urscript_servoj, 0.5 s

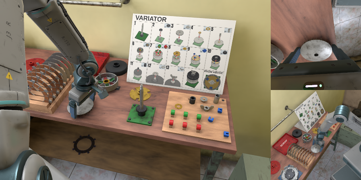R joints -48 47 -19 116 71 29 54, 433 297 9, -2 26 -96, -100 -9 0, 101. Torso joints 499. Camera 72 -212 578, 63 44 -64, 56 -83 -2
servoj([-0.8367, 0.8220, -0.3327, 2.0197, 1.2309, 0.4994, 0.9463])
rq_move(21)
set_torso([0.499])

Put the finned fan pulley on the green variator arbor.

servoj([-0.8676, 0.7280, -0.4106, 2.0441, 1.1123, 0.5685, 1.0409])
rq_move(42)
